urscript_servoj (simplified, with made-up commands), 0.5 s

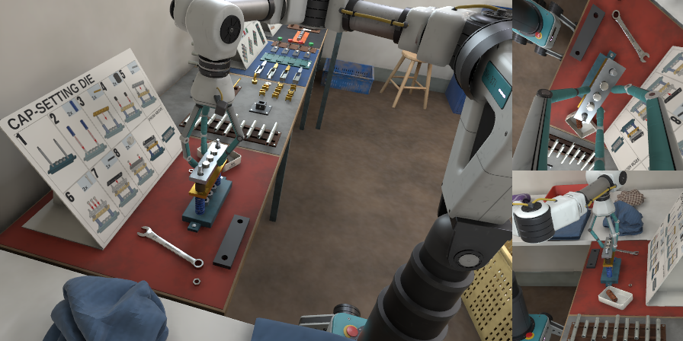R joints 92 30 -87 93 -93 91 -118, 536 -39 131, 3 0 -100, 100 1 3, 48, tips 0 -23 198, 26 22 199, -27 22 199. Torso joints 313. Base. Camera 313 574 597, 15 -79 -60, -96 -25 9
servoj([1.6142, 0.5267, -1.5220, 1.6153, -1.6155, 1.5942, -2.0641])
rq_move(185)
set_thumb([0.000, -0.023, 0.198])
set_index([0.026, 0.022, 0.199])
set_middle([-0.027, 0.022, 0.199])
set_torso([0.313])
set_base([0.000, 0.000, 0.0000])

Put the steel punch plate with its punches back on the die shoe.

servoj([1.6015, 0.5274, -1.5277, 1.6179, -1.6273, 1.5826, -2.0631])
rq_move(207)
set_thumb([0.000, 0.004, 0.189])
set_index([0.020, 0.005, 0.197])
set_middle([-0.021, 0.005, 0.197])
set_base([0.000, 0.000, -0.0001])
